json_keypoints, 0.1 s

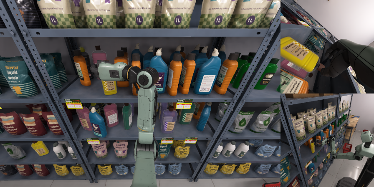R 675 176 1330, 91 40 4, -40 92 0, 53, tips 19 20 149, 31 92 150, 8 92 150, -13 48 79. Base. Head 0 31. Camera 120 0 1513, 85 0 -52, 0 -100 0
{"arm": {"points": [565.6, 127.6, 1325.9, 690.0, 142.5, 1330.6, 660.6, 209.4, 1330.4], "thumb": [19.0, 20.1, 149.0], "index": [30.8, 92.4, 149.8], "middle": [8.2, 92.0, 149.7], "ring": [-13.4, 48.4, 79.2]}, "base": [0.0, 0.0, 0.000], "head": [0.000, 0.550]}

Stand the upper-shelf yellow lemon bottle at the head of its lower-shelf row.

{"arm": {"points": [591.3, 133.5, 1327.8, 715.4, 148.5, 1332.4, 687.6, 213.1, 1332.3], "thumb": [19.0, 23.1, 149.0], "index": [30.8, 90.4, 149.8], "middle": [8.2, 90.0, 149.7], "ring": [-13.5, 48.4, 79.3]}}
